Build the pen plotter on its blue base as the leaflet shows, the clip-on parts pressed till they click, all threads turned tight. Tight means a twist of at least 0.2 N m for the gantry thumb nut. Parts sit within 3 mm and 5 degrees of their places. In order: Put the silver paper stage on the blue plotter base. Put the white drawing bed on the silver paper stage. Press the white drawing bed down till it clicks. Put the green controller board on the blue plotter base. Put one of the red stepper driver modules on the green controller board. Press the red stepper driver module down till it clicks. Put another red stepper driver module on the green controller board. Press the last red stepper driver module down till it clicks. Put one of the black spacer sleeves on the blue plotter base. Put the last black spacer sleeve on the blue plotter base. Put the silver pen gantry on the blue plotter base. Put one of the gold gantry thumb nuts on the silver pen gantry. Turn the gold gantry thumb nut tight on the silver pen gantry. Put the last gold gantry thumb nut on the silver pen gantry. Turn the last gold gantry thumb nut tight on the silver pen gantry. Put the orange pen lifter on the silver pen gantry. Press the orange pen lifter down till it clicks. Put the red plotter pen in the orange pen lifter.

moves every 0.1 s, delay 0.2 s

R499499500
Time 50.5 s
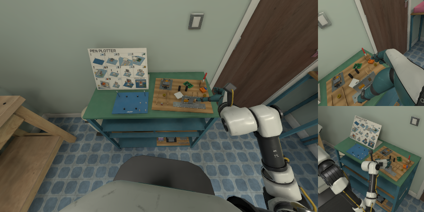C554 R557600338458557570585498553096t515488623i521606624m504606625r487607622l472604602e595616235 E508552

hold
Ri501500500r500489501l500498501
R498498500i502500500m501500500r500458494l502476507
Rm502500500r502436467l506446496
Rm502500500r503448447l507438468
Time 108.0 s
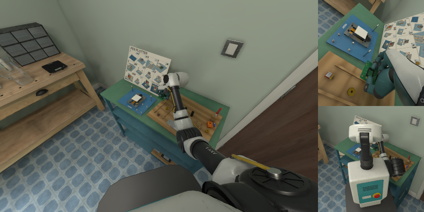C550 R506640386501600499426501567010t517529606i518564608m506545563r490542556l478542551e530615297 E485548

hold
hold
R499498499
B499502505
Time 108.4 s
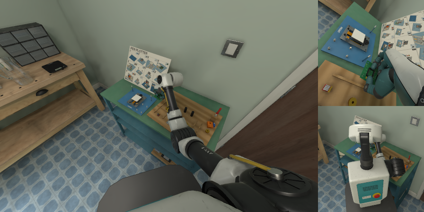C550 R501640388500600500430501571010t517529606i518564608m506545563r490542556l478542551e525614297 E485548

B495506519
B489512536
R498497497500500499500 B486516548
B485517550
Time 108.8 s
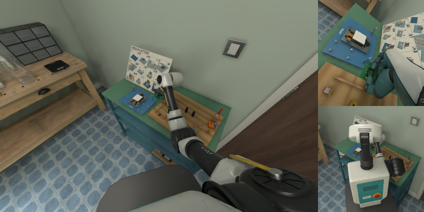C550 R500640387500600500429501571010t517529606i518564608m506545563r490542556l478542551e524614296 E485548

B488514542
B493508526
R503500502
hold
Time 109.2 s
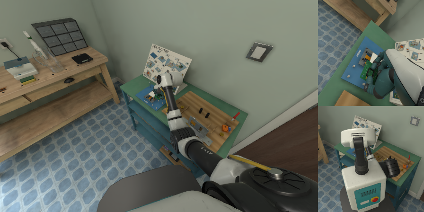C550 R501639388501600500429501571010t517529606i518564608m506545563r490542556l478542551e526614298 E485548

hold
hold
hold
hold
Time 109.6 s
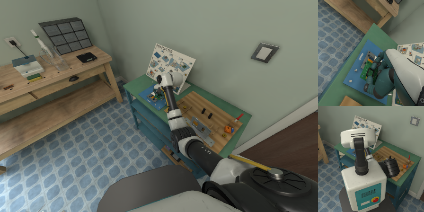C550 R501640388501600499429501571010t517529606i518564608m506545563r490542556l478542551e525614297 E485548

hold
hold
hold
hold
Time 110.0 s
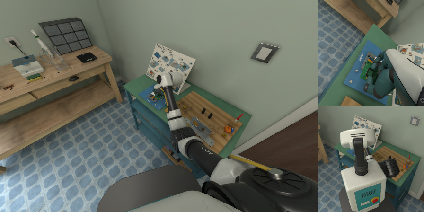C550 R501640388501600499429501571010t517529606i518564608m506545563r490542556l478542551e525614297 E485548

R500506499
R500516499
R502527499
R502531500
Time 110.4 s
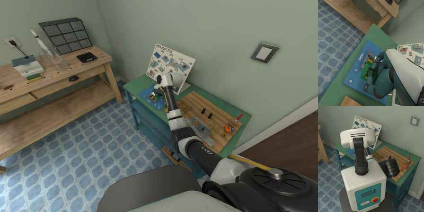C550 R501641388501600500429501571010t517529606i518564608m506545563r490542556l478542551e525614297 E485548

R502528499500501500500
R500518499i502490495r500501500
R499508499
R499502499
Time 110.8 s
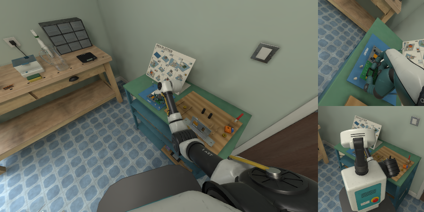C550 R502653388501600499430502571010t517529606i518564608m506545563r490542556l478542551e527616295 E485548

hold
hold
R500499498500498502500
R500500497500497503500
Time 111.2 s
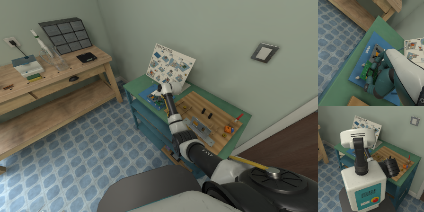C550 R502656388501600499430501571010t517529606i518564608m506545563r490543556l478542551e527617295 E485548

R499503497
R499507498500499501500
R499508499
R500507499
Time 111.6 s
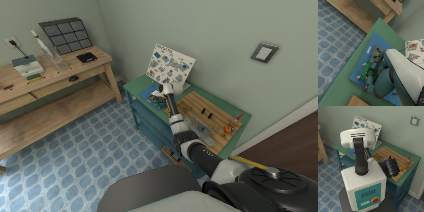C550 R502657388498600499428499569010t517529607i518564608m506545563r490543556l478542551e528617294 E485548

R499503499
hold
hold
R499501499
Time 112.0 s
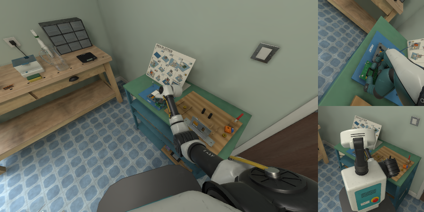C550 R502660388498600499428499569010t518529606i518564608m506545563r490543556l478542551e528617294 E485548

R500504499
R500506499
R500508498
R500510498
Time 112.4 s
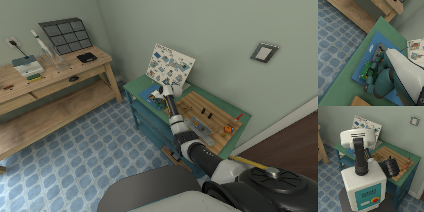C550 R502661388498600499428499569010t518529606i518564608m506545563r490543556l478542551e528617295 E485548

R499512498
hold
hold
R499508499
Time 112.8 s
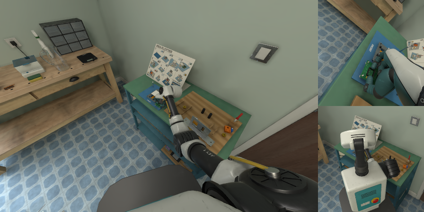C550 R502661389498600500428498569010t518529605i518565607m506545563r490543556l478542551e528617296 E485548

R499504499
R499501499
R499499499
hold
R499499499
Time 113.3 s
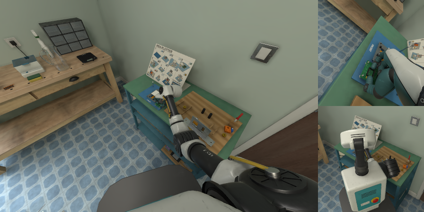C550 R502661388498600499428499569010t518529606i518564607m506545563r490543556l478542551e528617295 E485548

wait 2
Rt500504498i501495498
Rt500500499i500499500
Rt500498500i500502500
Rt499495501i499504500
Ri499505500
Rt500497500
R500499498t500497500i500502500
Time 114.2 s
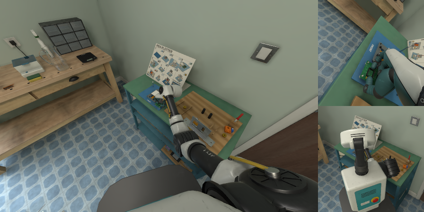C550 R502661388498600499428499569014t518527606i518566607m506545563r490543556l478542551e528617294 E485548

hold
hold
hold
hold
hold
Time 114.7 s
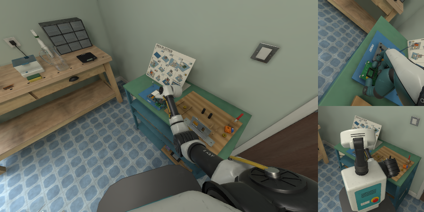C550 R502661388498600499428499569018t517524606i517569607m506545563r490543556l478542551e528617294 E485548

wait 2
Rt500500501
hold
R499495499
R499489499
R499481500m500499502r500499502l500499501
R500475499m500499506r500497503l501498503
R500474499m500498507r500498506l501498506
R500478499m500499507l500499504
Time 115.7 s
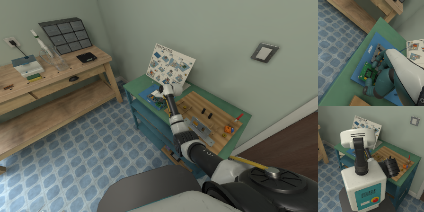C550 R502657387498600499428499569018t517524607i517569607m506544563r490543556l478542551e528617294 E485548

R499485499m500500505r500500503
R499492499m500501504r500500502l500500502
Rr500500502
Rr500500502
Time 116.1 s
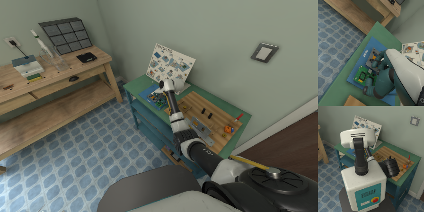C550 R502649388498600499428499569017t517524607i517569607m506543572r490541562l478540556e528616296 E485548

Rr500500502l500500502
Rt500500501i499501503
Rt500495508i498508511
Rt502482516i498522517
Rt499471516i499529513r500500501
